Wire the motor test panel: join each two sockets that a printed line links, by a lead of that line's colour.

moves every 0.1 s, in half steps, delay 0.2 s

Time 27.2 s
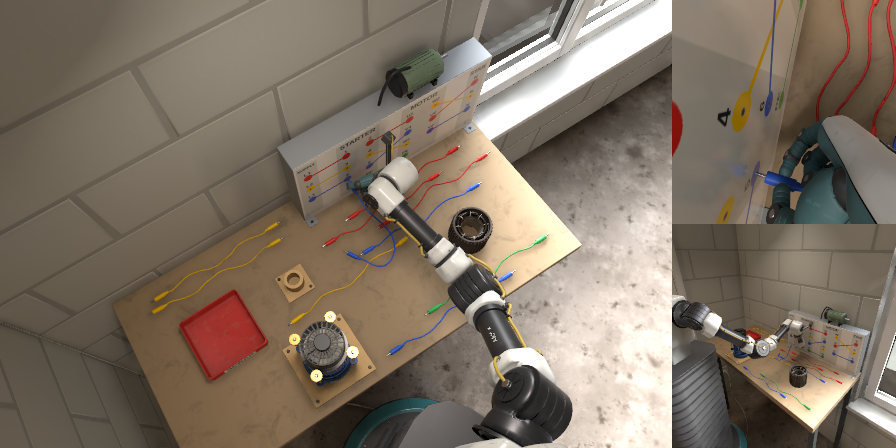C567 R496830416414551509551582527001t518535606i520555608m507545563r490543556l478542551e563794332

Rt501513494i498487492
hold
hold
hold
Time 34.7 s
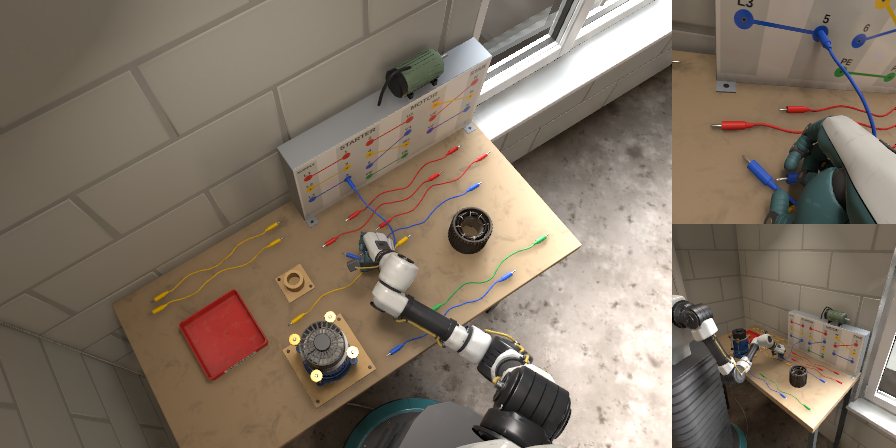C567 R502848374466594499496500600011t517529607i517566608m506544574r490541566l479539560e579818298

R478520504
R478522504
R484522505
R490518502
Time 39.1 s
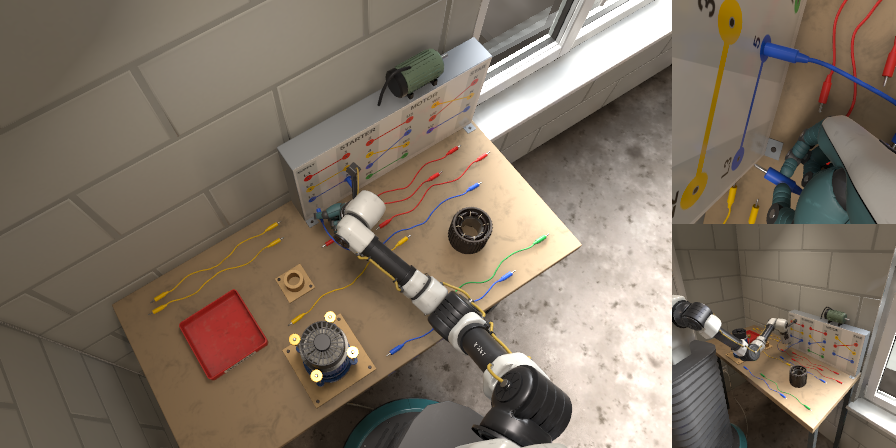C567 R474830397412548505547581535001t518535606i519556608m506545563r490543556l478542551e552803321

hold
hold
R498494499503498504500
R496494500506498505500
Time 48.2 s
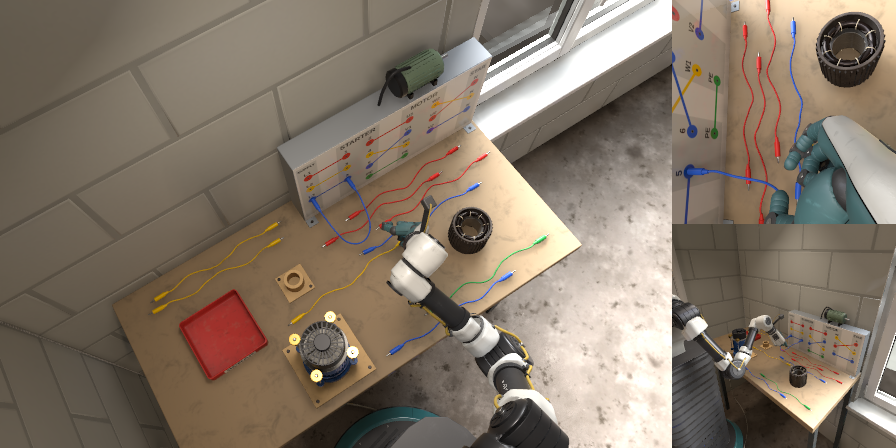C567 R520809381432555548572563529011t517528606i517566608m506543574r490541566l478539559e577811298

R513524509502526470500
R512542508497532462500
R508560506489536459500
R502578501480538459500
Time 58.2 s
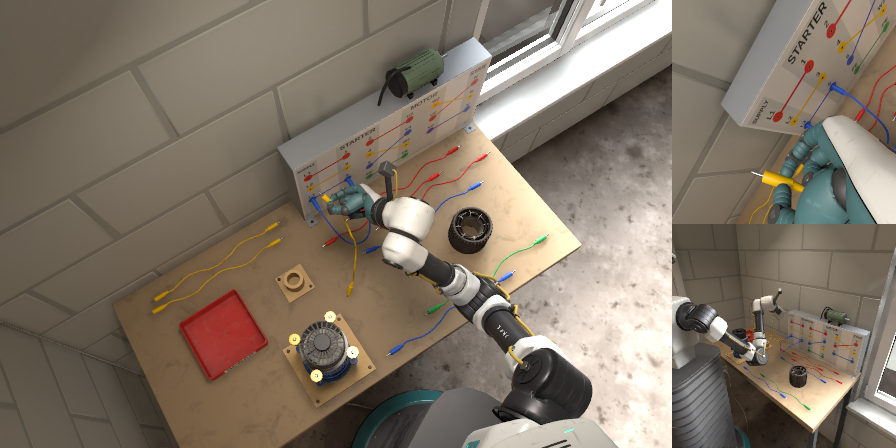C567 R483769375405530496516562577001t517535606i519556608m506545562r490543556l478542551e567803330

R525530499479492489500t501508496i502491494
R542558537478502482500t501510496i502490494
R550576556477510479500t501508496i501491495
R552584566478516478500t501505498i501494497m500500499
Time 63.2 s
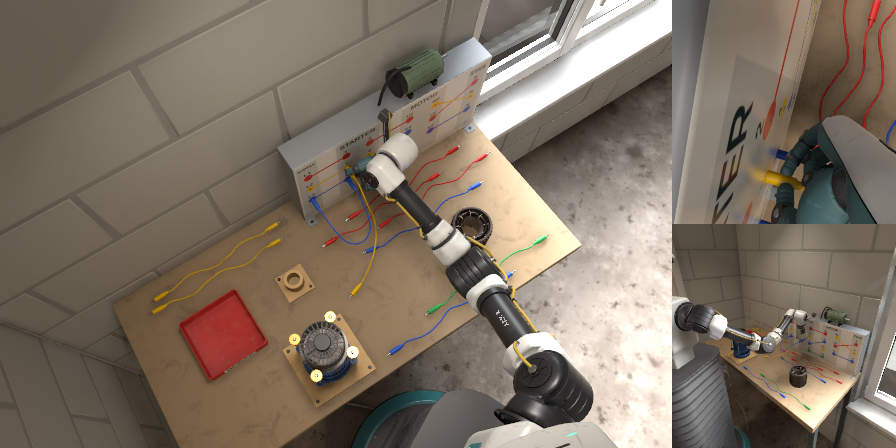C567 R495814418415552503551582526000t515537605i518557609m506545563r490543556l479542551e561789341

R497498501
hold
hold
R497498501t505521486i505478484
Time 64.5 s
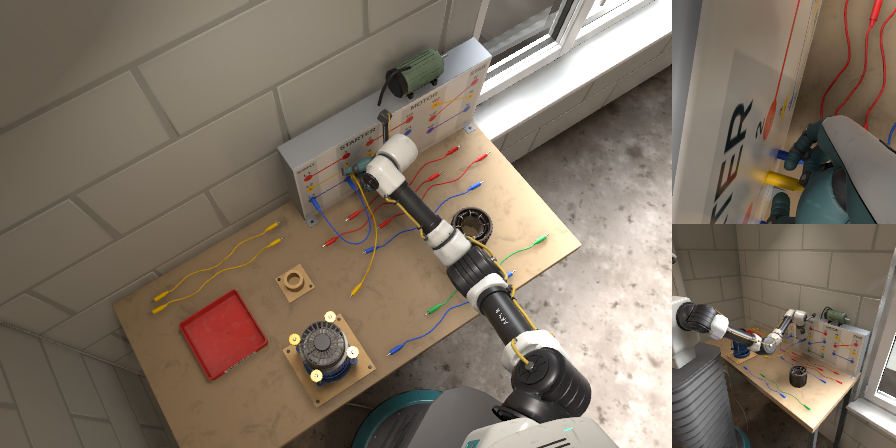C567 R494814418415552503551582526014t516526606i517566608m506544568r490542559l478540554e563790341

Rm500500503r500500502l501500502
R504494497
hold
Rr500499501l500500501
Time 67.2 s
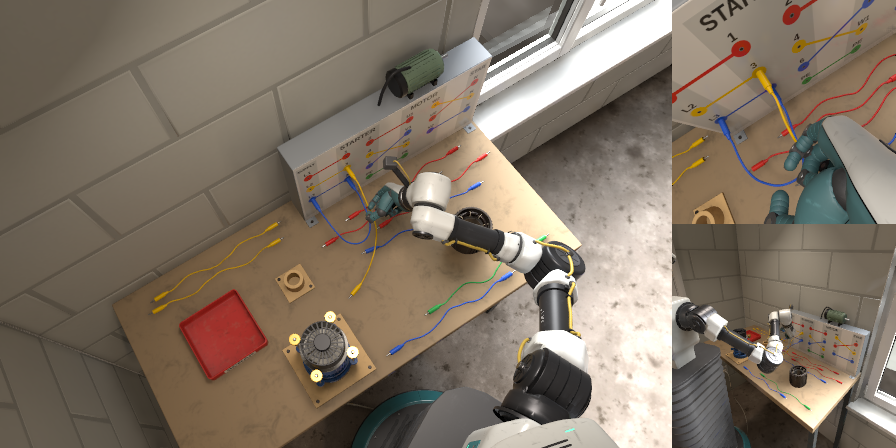C567 R506803384431565468512554583011t517528606i517566608m506543574r490540566l479539559e604785341

R495528466533454501500
R499536470535454502500
R503546472537454503500
R505552476537456503500
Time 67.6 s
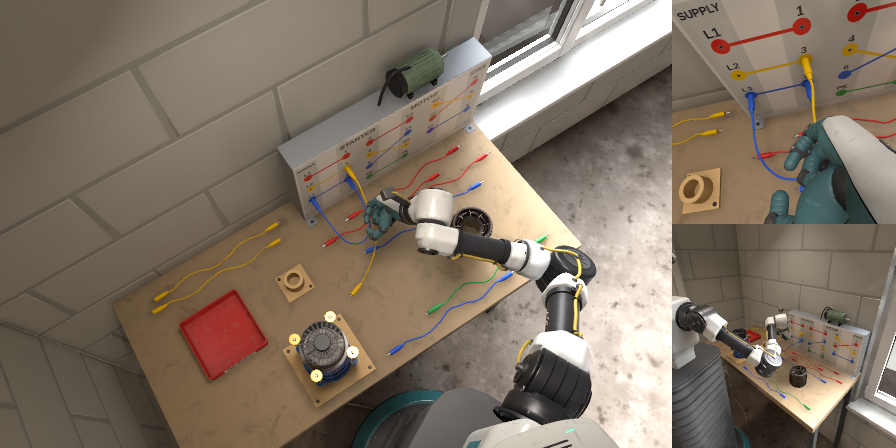C567 R505808377443573462482534592011t517528606i517566608m506543574r490540566l479539559e609786338

R506556479532460503500
R503558481528466503500
R497558483521474502500
R492554485513484502500
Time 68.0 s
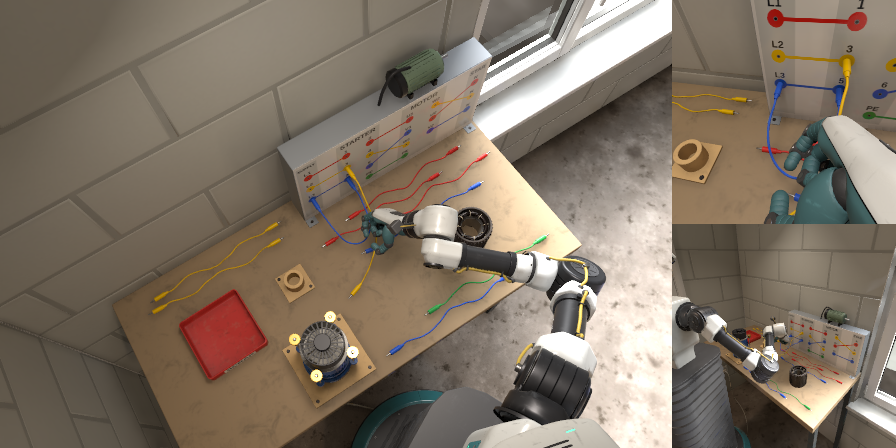C567 R506819372453581465453511587011t517528606i517566608m506543574r490540566l479539559e614789333

R490542488506492501500
R490528493504498502500
R494514495
hold
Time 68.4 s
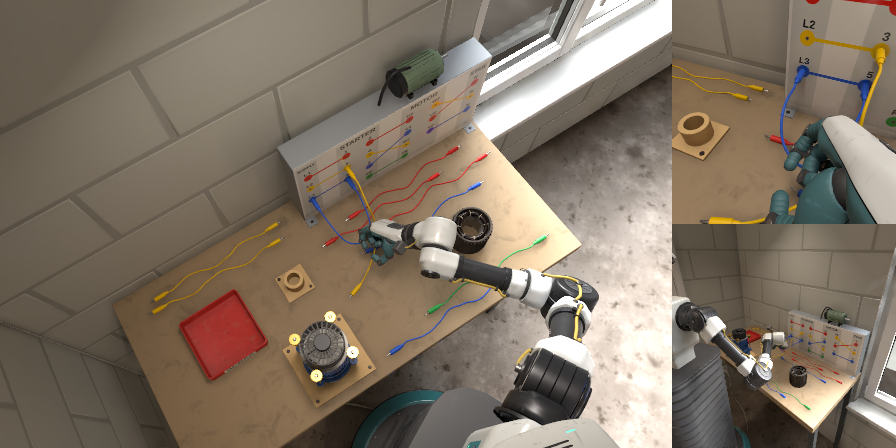C567 R506831369456584467441501581011t517528606i517566608m506543574r490540566l479539559e612798325

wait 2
R498498499
hold
R496506494500498500500
R493514483500496500500
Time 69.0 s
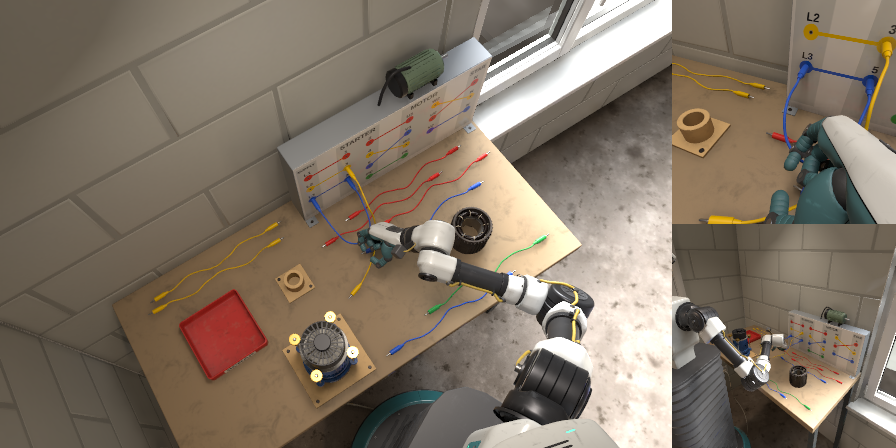C567 R505833369456584468441500581011t517528606i517566608m506543574r490540566l479539559e611800323

R488530471500494500500
R484544461501494498500
R480554452501494498500
R474556449501492498500
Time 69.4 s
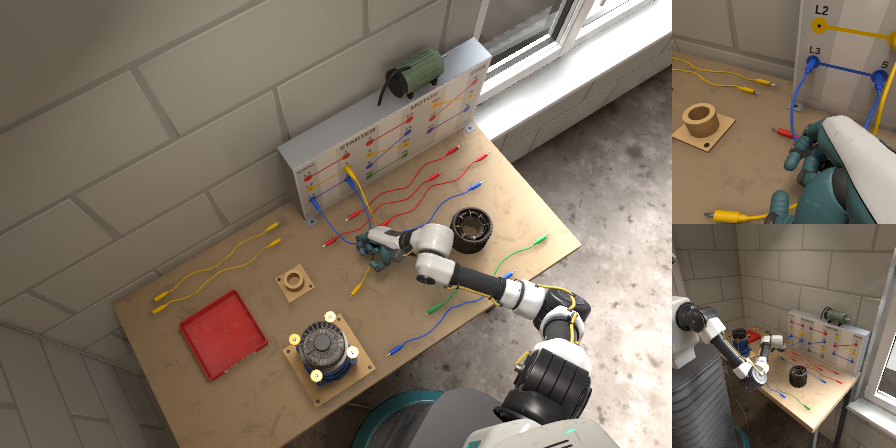C567 R504836366456584467439500580011t517528606i517566608m506543574r490540566l479539559e609804320

R473552455
R474544462
R482536473
R487530482502498501500
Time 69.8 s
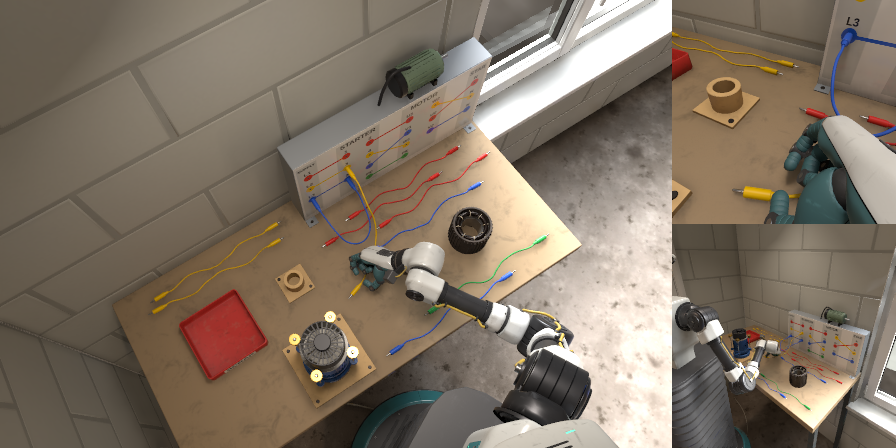C567 R500848357459584465436500577011t517528606i517566608m506543574r490540566l479539559e601814307

R494522490
R497512496
R499506497
Rr500501501
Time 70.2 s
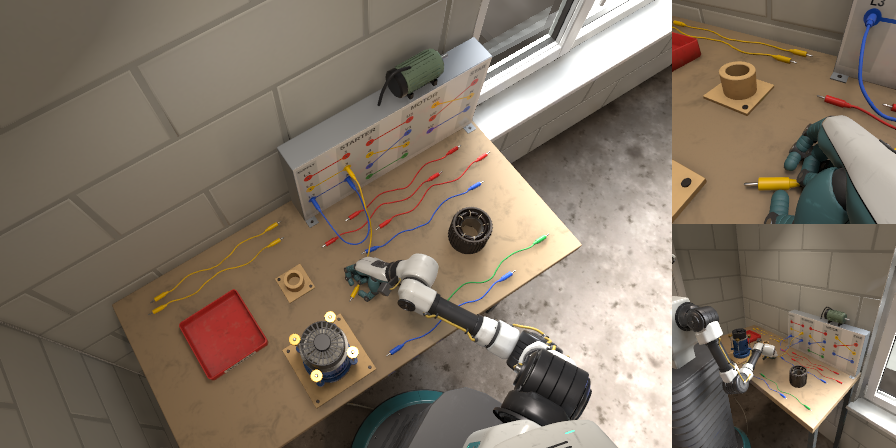C567 R497854353459584465435500576011t517528606i517566608m506543574r490540566l479539559e596817301

hold
hold
hold
R499496497r499500501
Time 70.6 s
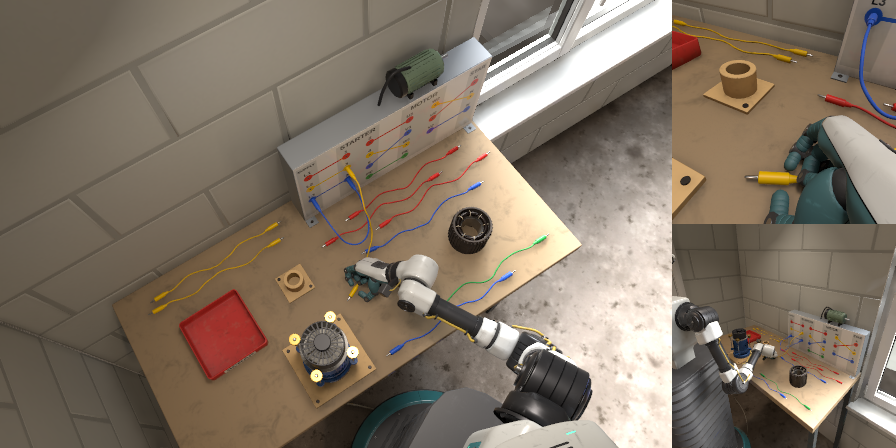C567 R497855353459585466435499576011t517528606i517565608m506543574r490540566l479539559e596818300

R499488497t500500501
R496476498498500499500
R493468496
R492476494
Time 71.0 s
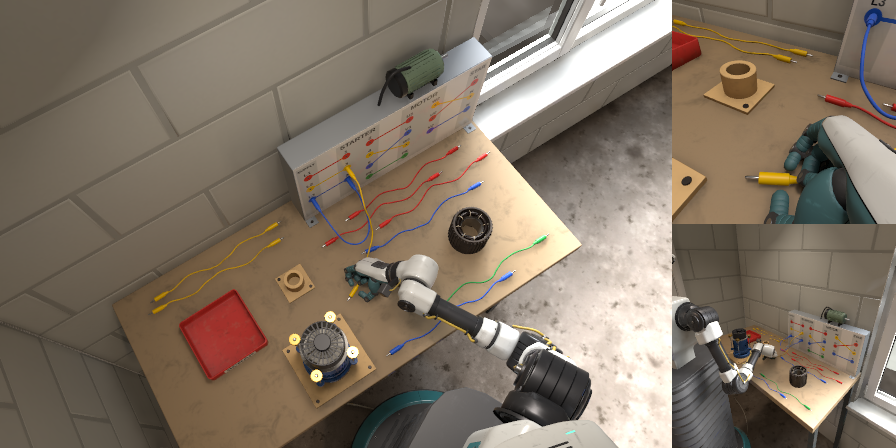C567 R497854353459584466435499576011t517528606i517565608m506543574r490540566l479539560e596818301

R490494493
R492514494
R494524495
R497524496
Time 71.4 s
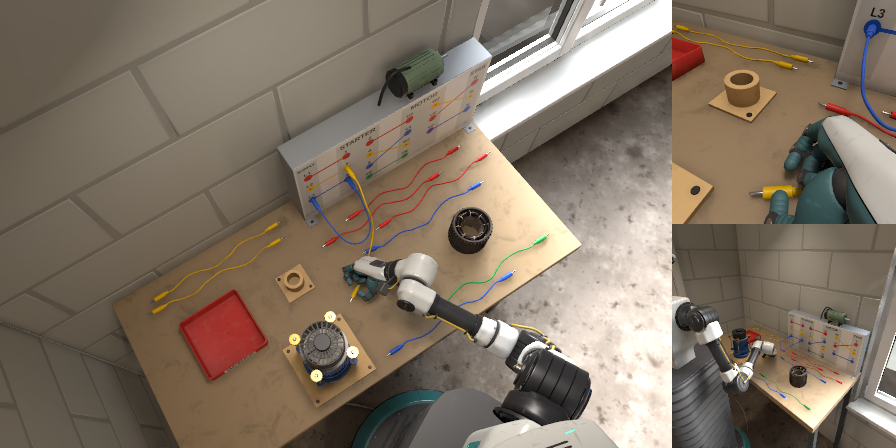C567 R496851352459585465435500576011t517528607i517565608m506543574r490540566l479539560e595818301

R497514496
R499506497r501500500
hold
Rt500500499
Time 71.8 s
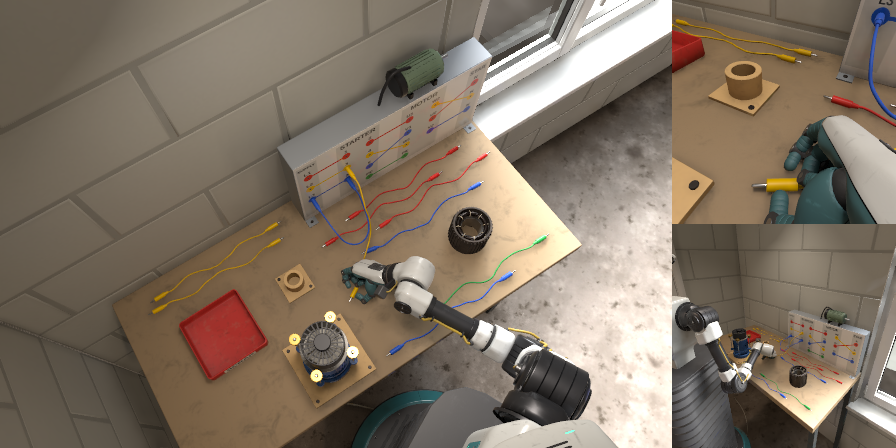C567 R495855351459584465435500576011t518528607i517565608m506543574r490540566l479539560e593819299

Rm500501501
hold
hold
Rm499500501
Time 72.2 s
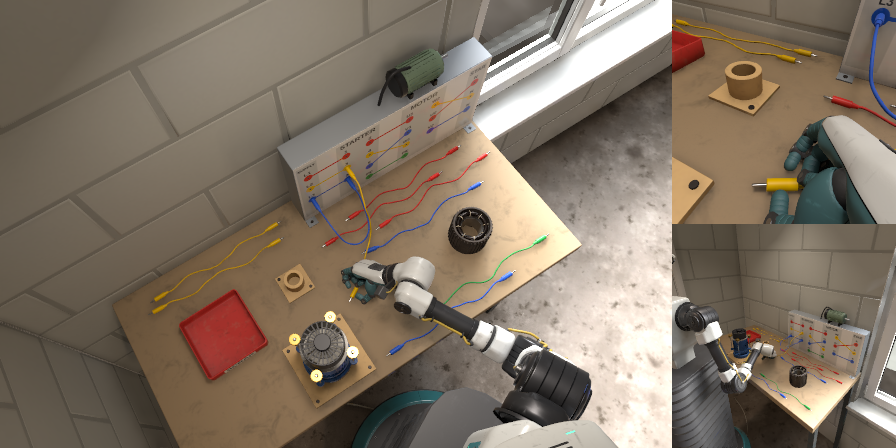C567 R495855351459585466435499576011t518528606i517565608m506543574r490540566l479539560e593819299

Rr499500500
Rt500504501i501495500m500500501
hold
Rt500504500i501495500
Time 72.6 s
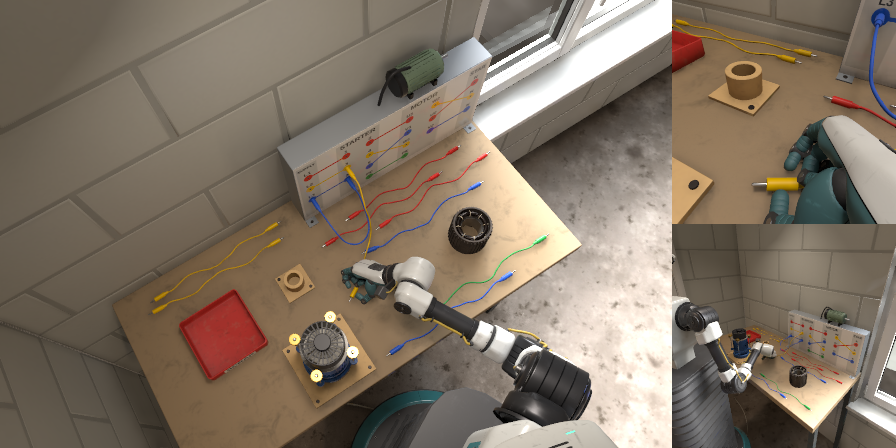C567 R495855351459585466435499576011t518529606i517565608m506544574r490540566l479539560e593819299

Rt499498500i500495500
Ri500495500
Ri500495500
Ri501495500
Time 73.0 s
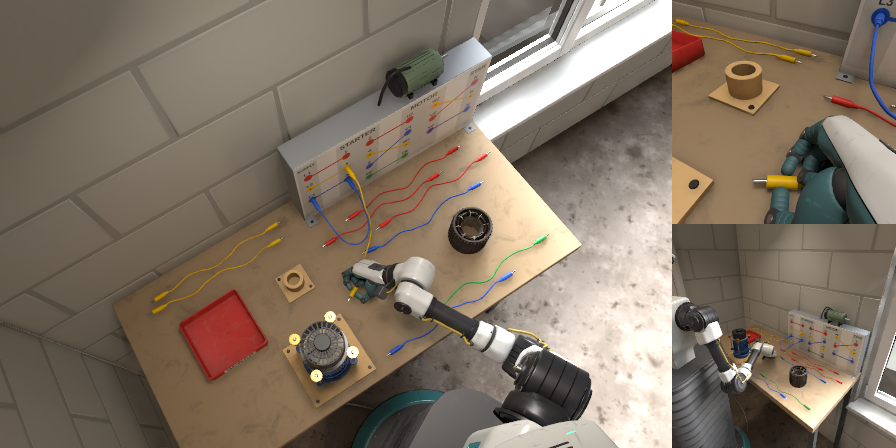C567 R495855351459585466435499576005t518531606i518558608m506544574r490540566l479539560e593819299

Rt500502499i500498498
Rt500507497i501494496m500500498r500501498l500500498
Rt501512495i502490493m500500497r500500497l501500497
R499500497t501512495i502489494m500500497
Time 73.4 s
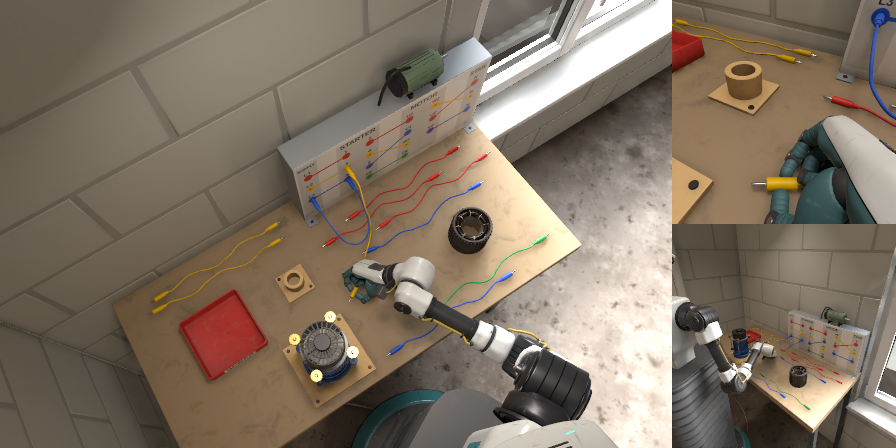C567 R495855351459585466435499576004t518530606i519555608m506543574r490540566l479539559e593819299

R502494501m500500497r500500497l501501497
R504482502498502499500t501511495i501489495m500500497r500500497
R505464507494508499500t501509495m500500497l500500498
R504450511488516501500t500506497i498493497m500500497r500501497l500500498
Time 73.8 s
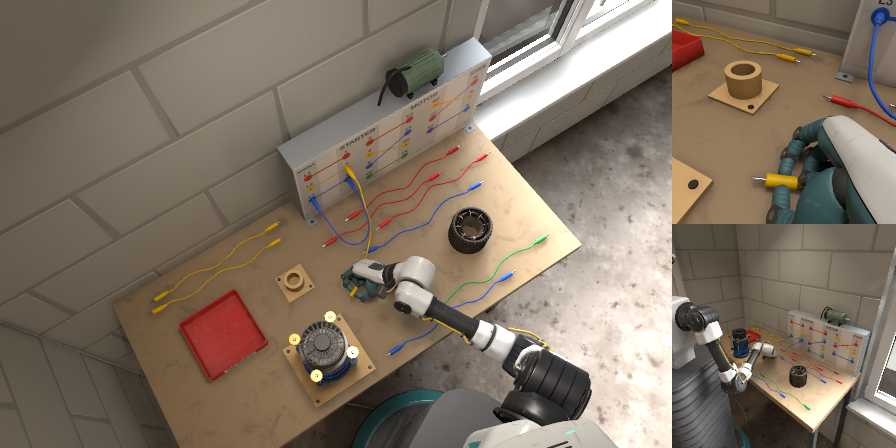C567 R495854352459585465435500576000t518533606i522554607m506544570r490540562l479540556e594819299

R501440516481526502500t500505497i498493497m500500497l500500498
R496436516477536502500m500500497r500501497l500501498
R493434519472542502500t500506497m500500497l500501498
R489438517469544500500m500501498r500501498
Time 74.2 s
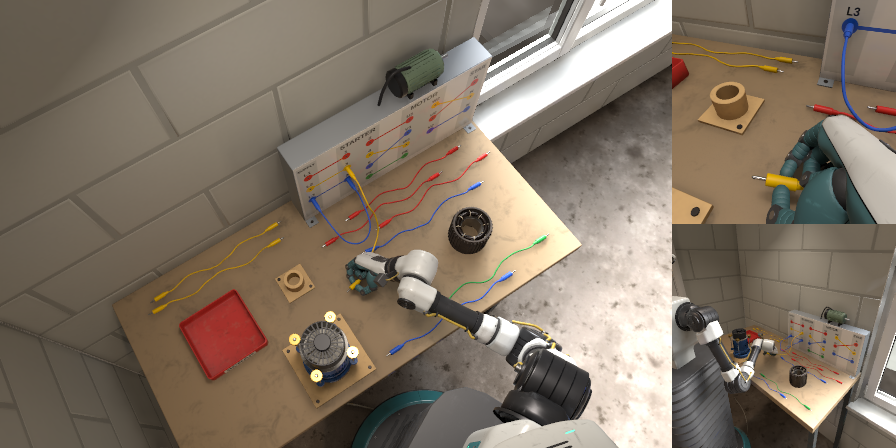C567 R496844354454581463446508584001t518533607i519555608m506544566r490541559l478540553e596817303

R486440520468546502500
R484442523468546502500
R480448526469546500500t501507496i502491496r500501499l500501499
R475452528470548498500t500506496i501492496
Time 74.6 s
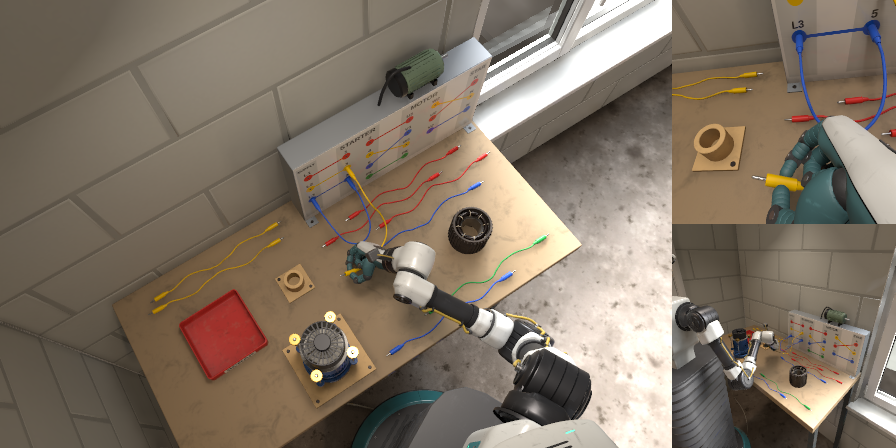C567 R493832359441572463474527593001t518533607i519555609m506545563r490542557l478541551e592816307

R472458529470548498500r500501499
R470458532470548498500t500507496
R471462535470548501500t500506497
R473466536470546501500
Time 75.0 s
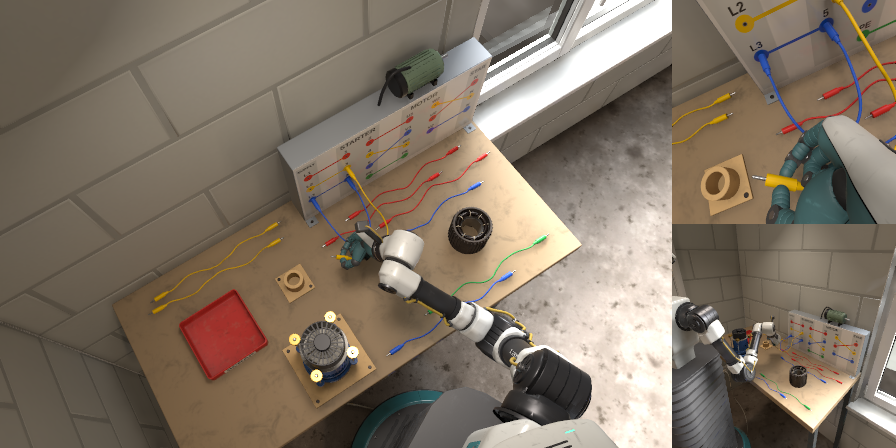C567 R488823365430565470506547588001t518533607i519555609m506545563r490543556l478542551e580816311

R478470538469546500500
R483474543469546500500
R487480547470548503500
R488484550470546503500i502492496
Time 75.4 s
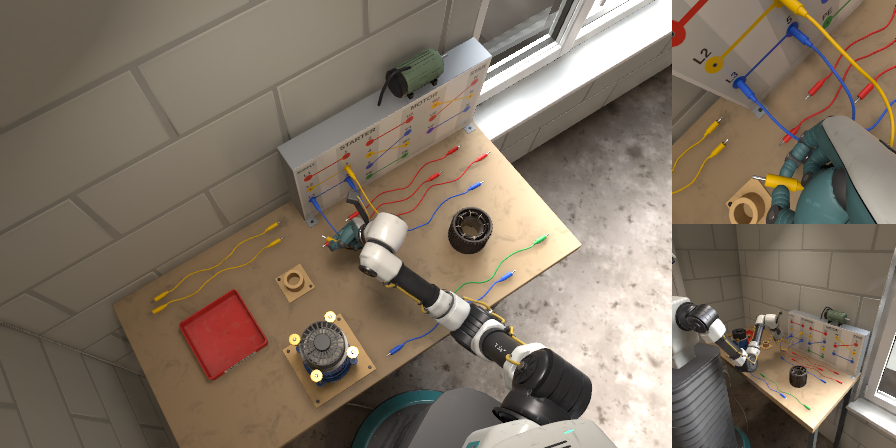C567 R483816374422559481532565569002t518533607i519555609m506545563r490543556l478542551e566812315

R488486550471544504500
R488488550474540503500
R485494548480530504500
R483498547486520502500
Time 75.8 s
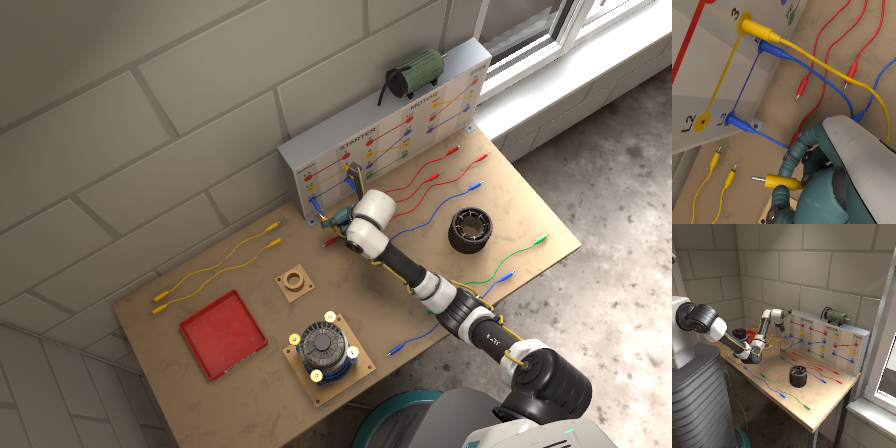C567 R480814385417555495548577541002t518533607i520555609m506545563r490543556l478542551e557806323

R480504544492510503500
R482506536
R487506525t501507496
R493502514t501508496i500491495
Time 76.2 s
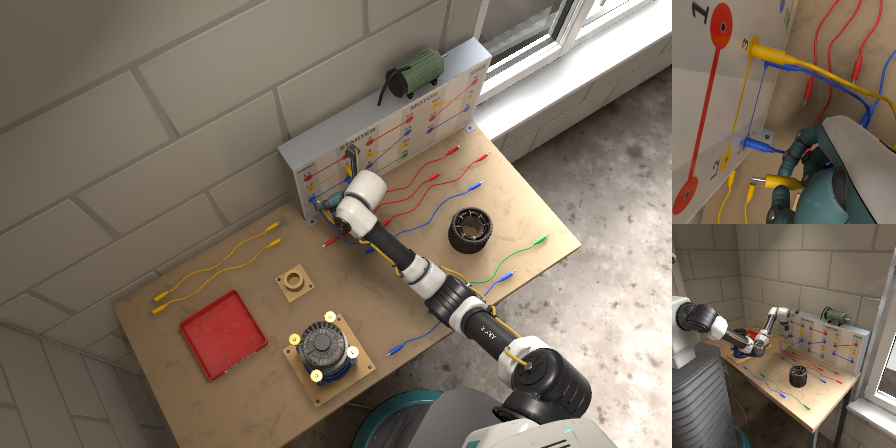C567 R476814395415553500551582527002t518533607i520555609m506545563r490543556l478542551e551799328

Rt501506497i500492496m500501499
hold
Rt500506496
hold
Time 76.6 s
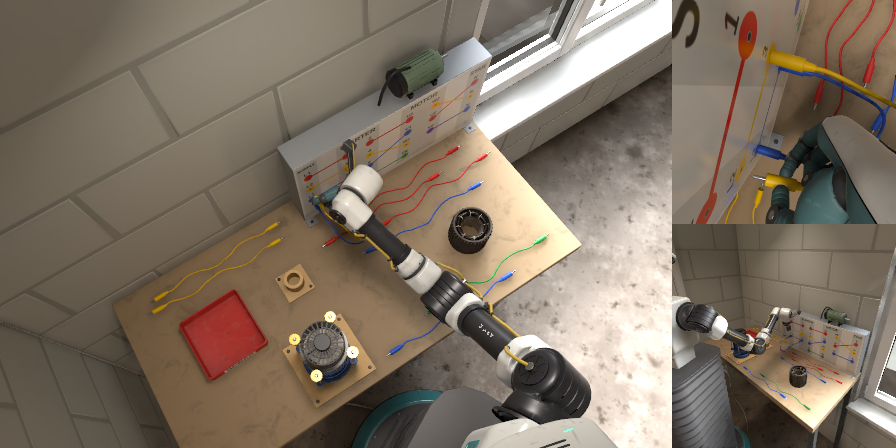C567 R475815398415553500551582527002t518533607i519555609m506545563r490543556l478542551e548797330

R499496497
R499496497498506499500
R500494496495514497500
R497492496493516496500
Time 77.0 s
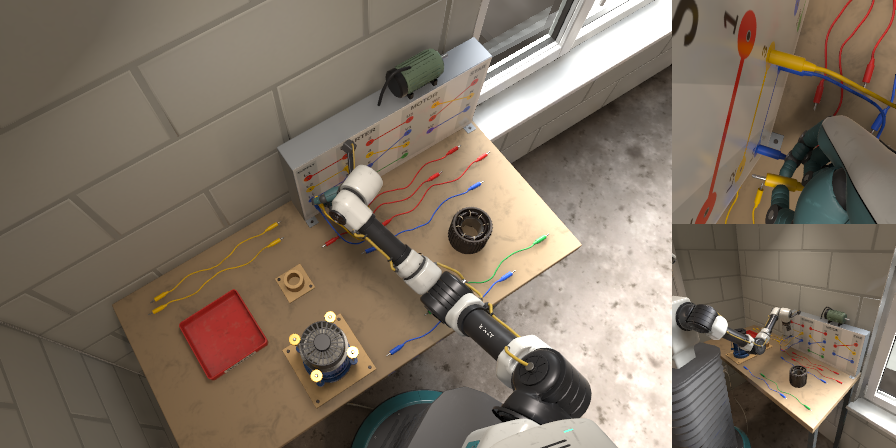C567 R474815398415553500551582527002t518533607i519555609m506546562r490543556l478542551e548797329

R495492502493514496500
R493494505495510497500
R494496508
R494496508
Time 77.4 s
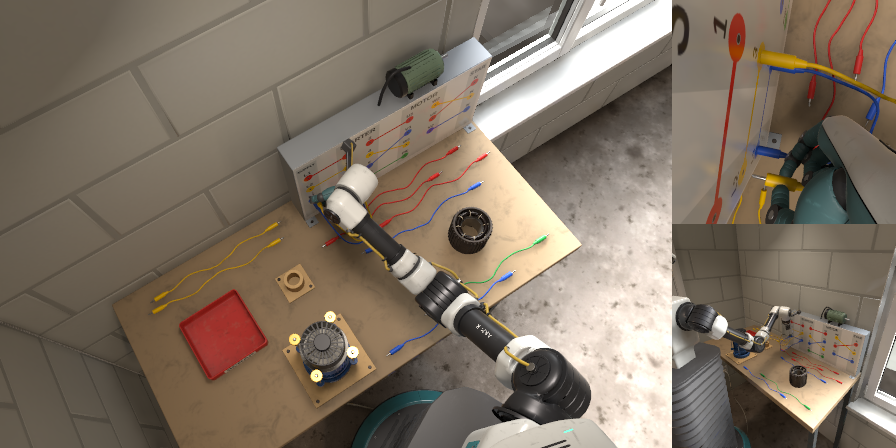C567 R474815399417555506555581518002t518533607i519555609m506546562r490543556l478542551e545795329

R494496508
R496494507
R500492504
R503492504
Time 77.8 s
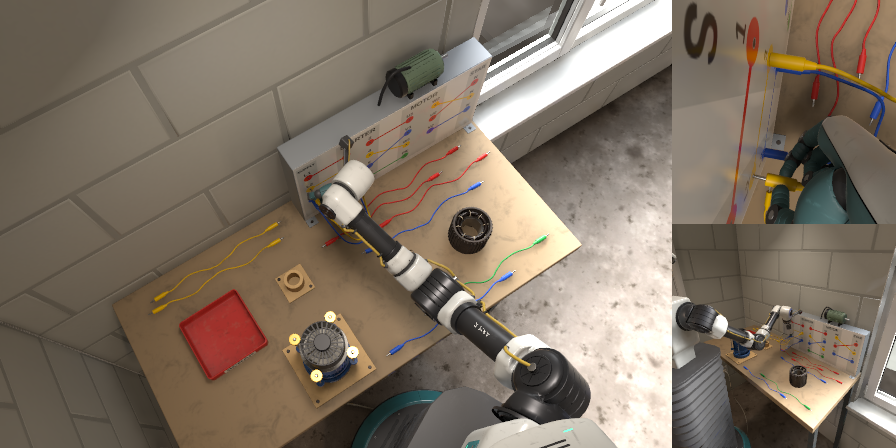C567 R472815401417556507556581516002t518533607i519555609m506546562r490543556l478542551e543793330

Rt500507496i502491495
Rt500509495i502490494
Rt500510495i502489494
Rt501511494i502488493
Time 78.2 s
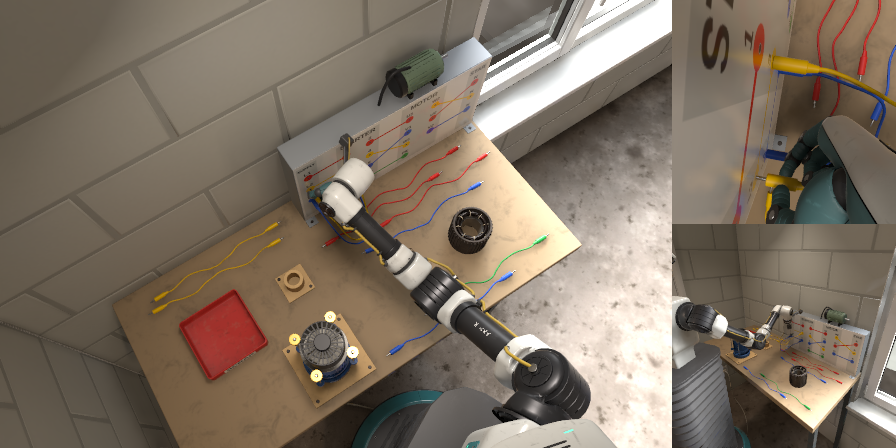C567 R473815402417556506556581516002t518533607i519555609m506546562r490543556l478542551e543792331

Rt502516491i504484489m500499501r500500501l501500501
R497496501t503524483i504477481m500499502l501499501
R494496504501502503500t504528479i506474477m500500501
R494496508t505528479
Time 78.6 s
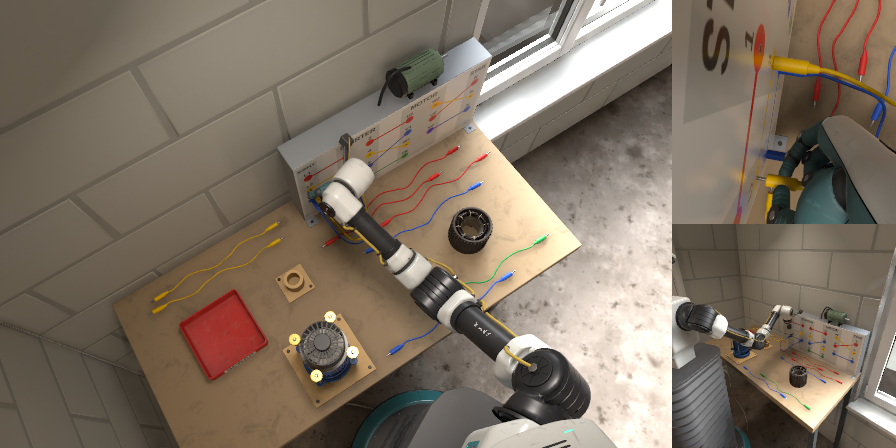C567 R472815402417556507556581516001t517534607i519554608m507545563r490543556l478542551e543792331

R491494513502500501500m500500499r500500499
R492494516t505528479l500501499
R492492516
R489492517
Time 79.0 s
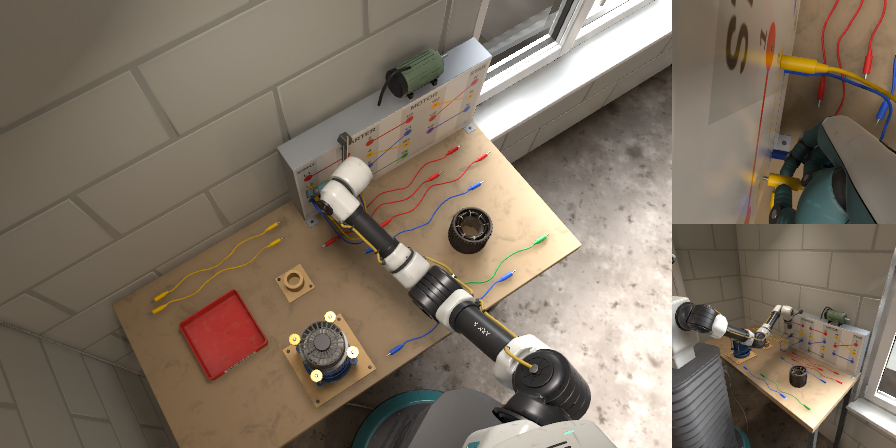C567 R471815403417555507555582516000t516535606i519554608m507545563r490543556l478541551e541791331

R489492517
hold
hold
R499494502
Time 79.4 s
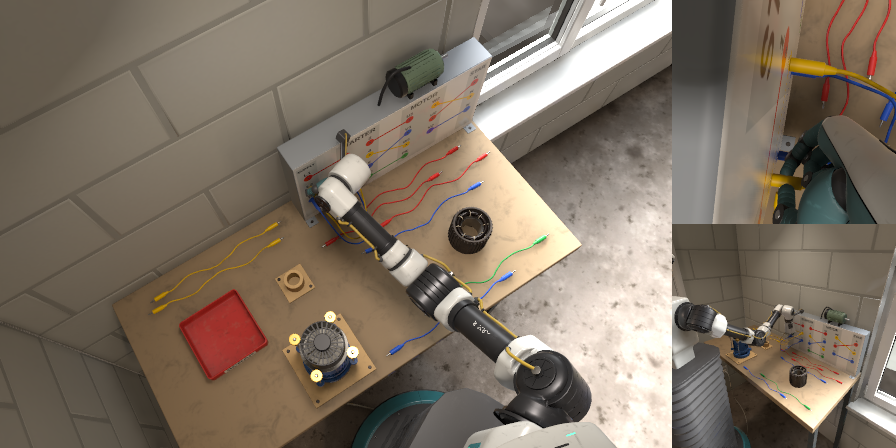C567 R470815405417555507555582516000t513536605i519555608m507545563r490543556l478542551e540789332

R501496498
R501496498
hold
hold
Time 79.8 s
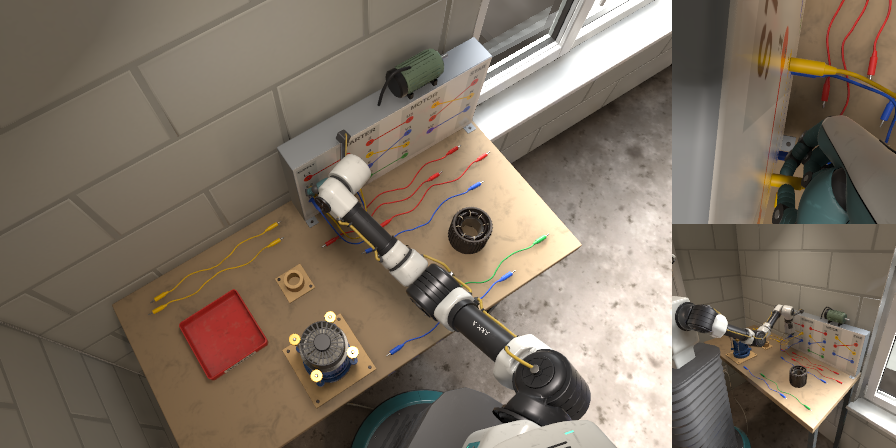C567 R470815405417555507555582517000t514536606i519555608m507545563r490543556l478542551e540789332

R501496498t507526481
Rt506519488i504481486m500500503r500499502l501499502
R502496496t504504497i501498496m500498507r500499504l501499503
R503496495t503493500i499510499m500499507r500498508l501498507
Rt503492501i498511500m500500506l500498505
Rt502492502i498510501m500500503r500500504
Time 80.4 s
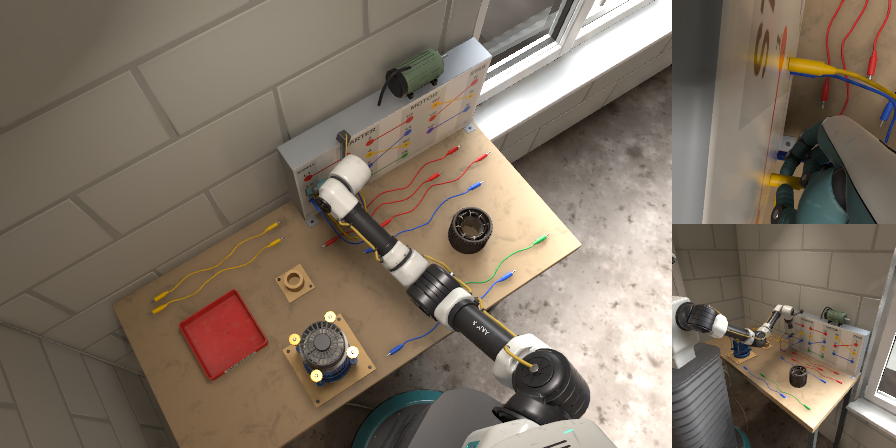C567 R470815404417555507555582517000t515535606i519557607m507543568r490542559l479541553e540790332

Rt500497501i499504501m500500504r500500502l500499504
Ri500500501r500500502l500500504
Rt500501499i500498500l500500504
hold
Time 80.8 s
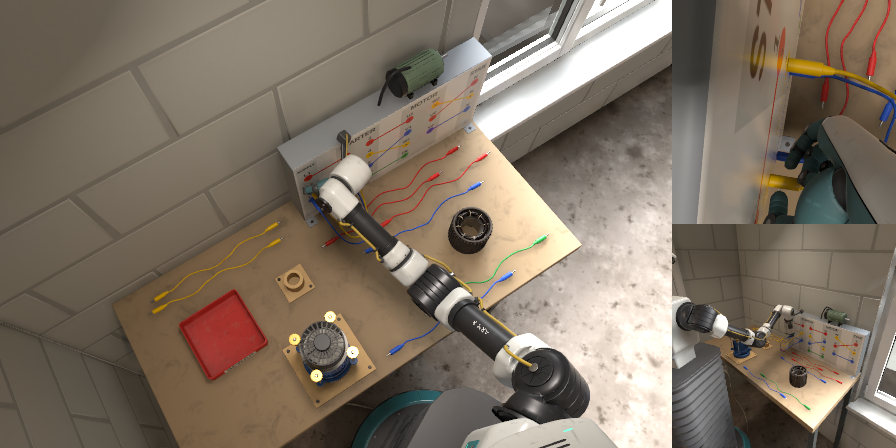C567 R471815404417555507555582517013t518527607i517567608m507543573r490541565l479539559e541790332

Rl500500499
R497498496m499501501
hold
Rm499501502
Rm500500502
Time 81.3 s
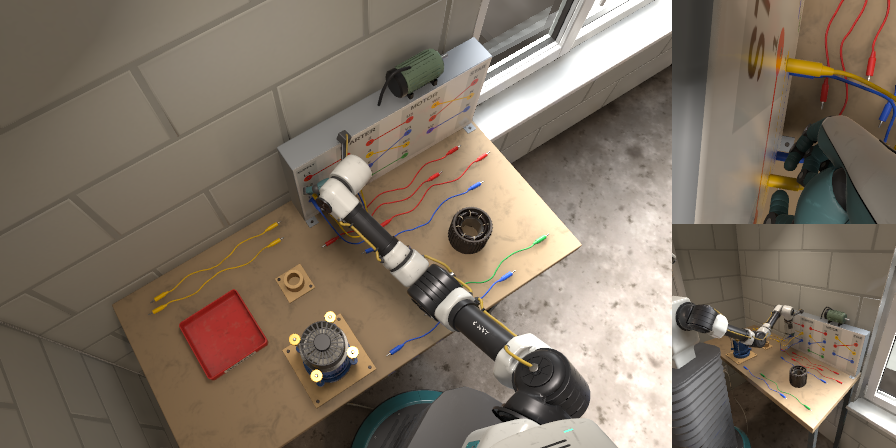C567 R471815404417555507555582517011t518528606i517565608m506543574r490540566l478539560e541790332

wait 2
R504494493
R511490488
R524484483
R539478477
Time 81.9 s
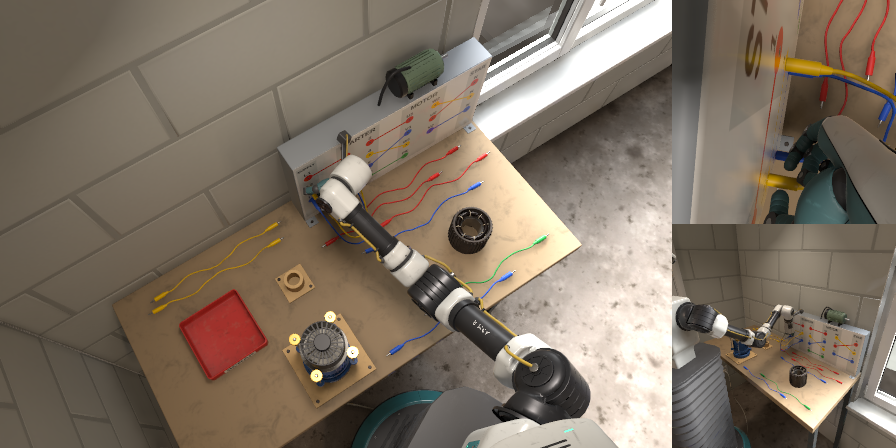C567 R471814404417555507555582517011t518528606i517565608m506543575r490540566l478539560e541790331

R549470469501498503500m500500499
R554466460502494505500
R555460454505488507500
R553458448507478508500
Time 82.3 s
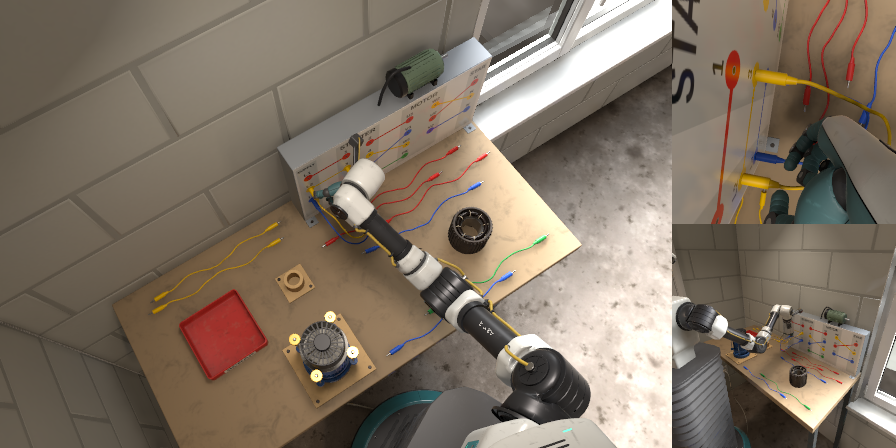C567 R479810399416554507554582518011t518528606i517565608m506543574r490540566l478539560e549795331

R548462454509468509500
R543468468512458508500
R540478487513450505500
R538486501515446501500
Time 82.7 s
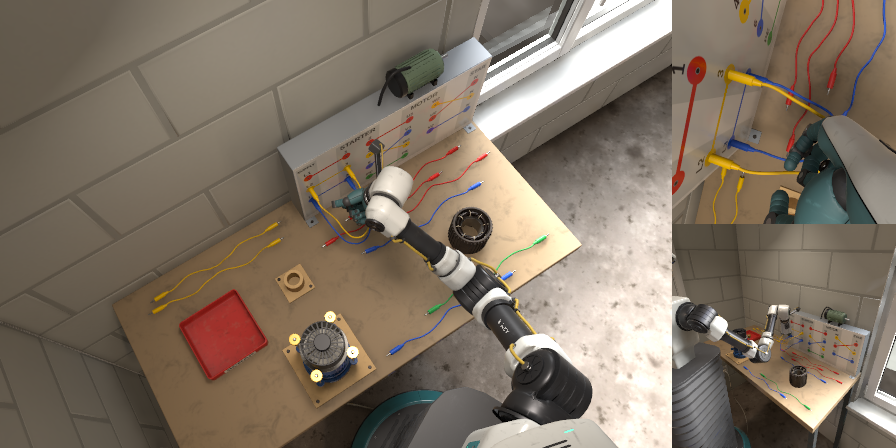C567 R489803390413549496546584531011t518528606i517565608m506543574r490540566l478539560e567799334

R536492509518444500500
R535492511518444500500
R537496512518444500500
R536498513521446499500
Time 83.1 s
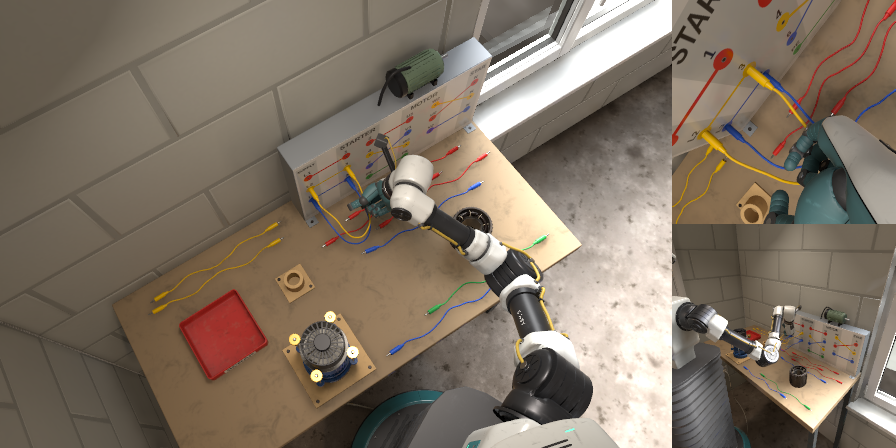C567 R497801389419550469529579554011t518528606i517565608m506543574r490540566l478539560e584793341

R536508518523448503500
R538516523525448504500
R540526527529448505500
R539528529529450508500
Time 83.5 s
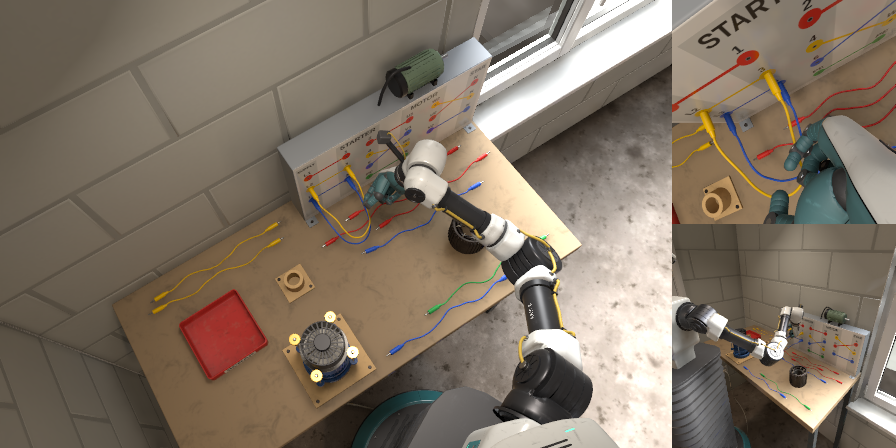C567 R505803392435556449504570572011t518528606i517565608m506543574r490540566l478539560e592785345

R538532530531448509500
R537534530531450509500
R534540526532452512500
R532548521534452513500
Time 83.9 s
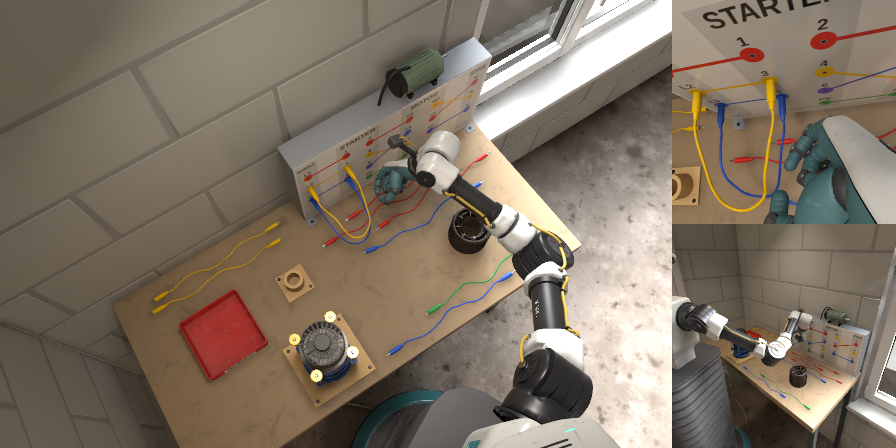C567 R514810398452564440472553580011t518528606i517565608m506543574r490540566l478539560e597781346

R529558514535454515500
R523568507537456516500
R521572502536458518500
R518574500534460517500
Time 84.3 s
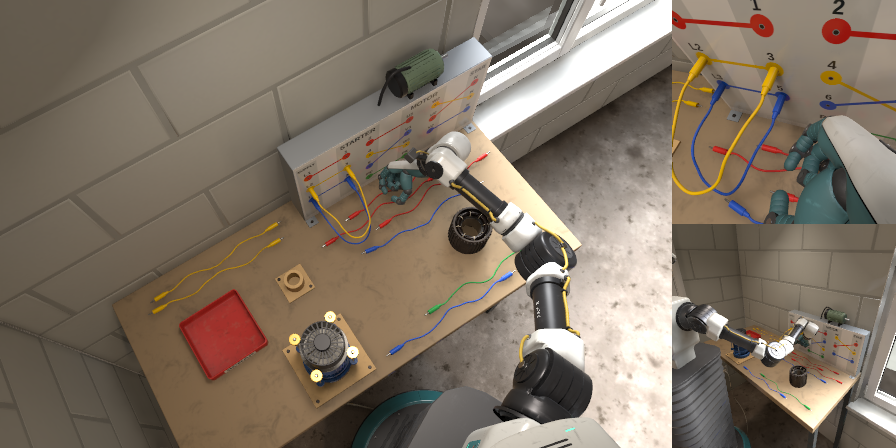C567 R521821403465574443442531575011t518528606i517565608m506543574r490540566l478539560e598782345

R513574497530464515500
R505570494527470513500
R498560490517480511500
R494550490510488507500
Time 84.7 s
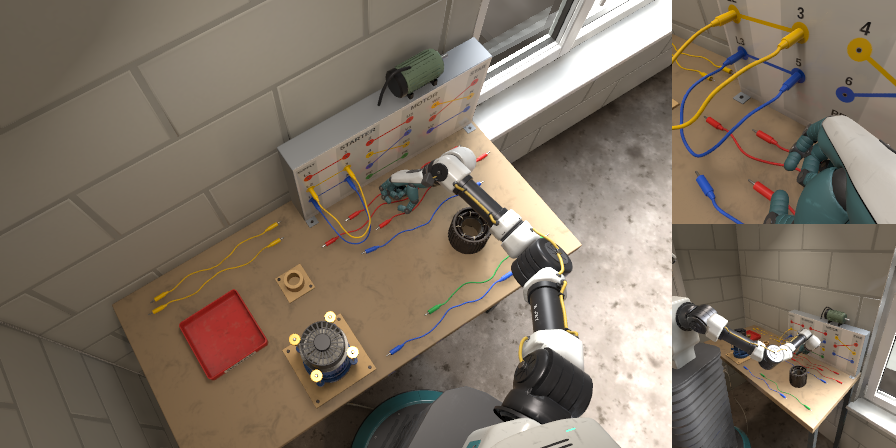C567 R524837404470582451421507561011t518528606i517565608m506543574r490540566l478539560e597786343

R491534491
R493520492
R498506495503500499500
R500498496
